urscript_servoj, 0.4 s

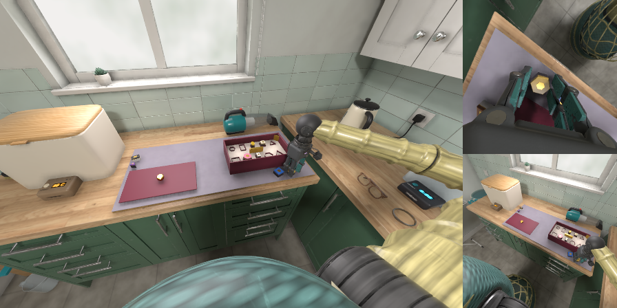R joints 156 92 25 131 -91 -92 28, 490 -464 45, 0 0 -100, -21 98 0, 41. Torso joints 638. Base. Head -20 42. Camera 128 -30 583, 70 -26 -67, -35 -94 0
servoj([2.7314, 1.6056, 0.4301, 2.2795, -1.5822, -1.6118, 0.4826])
rq_move(161)
set_torso([0.638])
set_base([0.000, 0.000, 0.0000])
set_head([-0.3542, 0.7361])

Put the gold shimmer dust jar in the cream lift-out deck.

servoj([2.6705, 1.6053, 0.4815, 2.2798, -1.5880, -1.6038, 0.4813])
